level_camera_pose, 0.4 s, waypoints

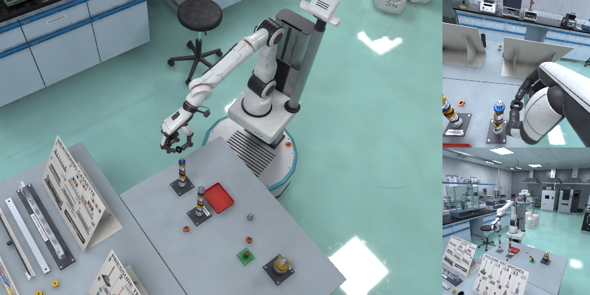R -70 1551 977, 14 91 -39, -94 -1 -34, 12, tips 24 42 154, 25 88 156, 9 64 89, -15 61 80, -31 59 72. Base. Camera 1805, 6 84 54, 100 -8 0
R483888494514591461406499466012t500500500i500500500m500500500r500500500l500500500 B500500500

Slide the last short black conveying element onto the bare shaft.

R485885491514591462406500466000t501508498i501492497m500499500r500501500l501500501
